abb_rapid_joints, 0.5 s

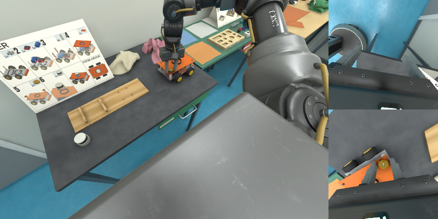R joints 111 47 -120 98 -74 12 157, 527 -388 871, 0 0 -100, 30 95 0, 36. L joints 135 52 -132 116 -74 21 -118, 450 400 962, 0 0 -100, 100 9 0, 110. Torso joints 643. Base. Head -36 58. Camera 107 -41 1324, 43 -31 -84, -58 -81 0
T_ROB_R: MoveAbsJ [110.5,46.9,-119.5,98.2,-74.0,11.7,156.6], vmax, fine, tool0;
T_ROB_R: g_MoveTo 36.4;
T_ROB_L: MoveAbsJ [134.8,52.1,-132.3,116.2,-74.5,21.2,-118.0], vmax, fine, tool0;
T_ROB_L: g_MoveTo 110.0;
Set_torso [642.7];
Set_base [0.0,0.0,0.0];
Set_head [-35.8,57.6];

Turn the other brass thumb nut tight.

T_ROB_R: MoveAbsJ [113.2,45.9,-124.2,98.7,-70.7,13.1,111.0], vmax, fine, tool0;
